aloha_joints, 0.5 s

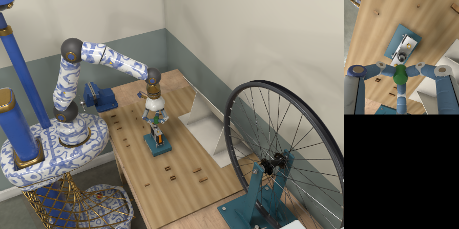R joints 35 15 10 106 -3 59 -23, 434 -187 188, 0 0 -100, 100 -1 0, 21, tips 0 -20 131, 15 8 132, -16 9 131. Torso joints 582. Base. Camera 87 -1176 1140, 30 69 -66, 90 -43 -4
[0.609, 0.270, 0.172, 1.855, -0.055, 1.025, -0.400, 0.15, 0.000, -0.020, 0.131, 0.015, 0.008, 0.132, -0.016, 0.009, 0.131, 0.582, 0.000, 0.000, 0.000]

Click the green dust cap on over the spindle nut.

[0.593, 0.266, 0.176, 1.902, -0.060, 0.982, -0.376, 0.04, 0.000, -0.011, 0.126, 0.002, 0.001, 0.123, -0.003, 0.002, 0.122, 0.582, 0.000, 0.000, 0.000]
